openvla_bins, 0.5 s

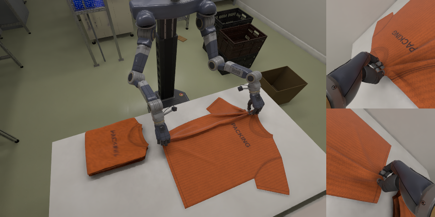R 14 192 965, 2 60 80, 34 75 -57, 0, tips 18 47 121, 21 61 126, 4 58 125, -13 53 122, -27 55 109. L 585 20 1080, 2 60 80, -33 -75 57, 0, tips 19 -46 121, 23 -61 126, 3 -59 125, -13 -55 122, -28 -55 109. Base. Camera 1748, -1 -58 -81

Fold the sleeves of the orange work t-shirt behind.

126 103 96 107 135 124 0 128 128 128 128 128 128 128 128 128 128 128 128 128 128 128 127 103 96 106 132 123 0 128 128 128 128 128 128 128 128 128 129 129 127 128 128 128 128 128 128
